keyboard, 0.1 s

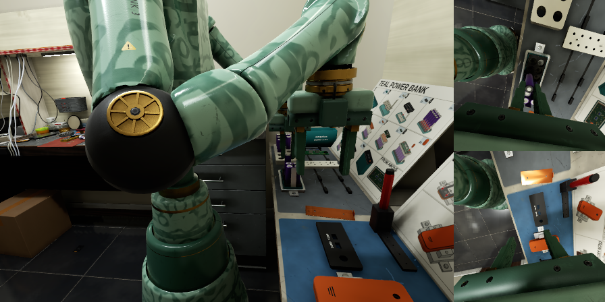R 146 163 357, 0 100 0, 99 0 -14, 57. L 165 249 651, 0 100 0, 99 0 -14, 17. Base. Camera 338, -2 33 94, 100 6 0

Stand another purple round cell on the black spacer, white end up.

L> f2 x10
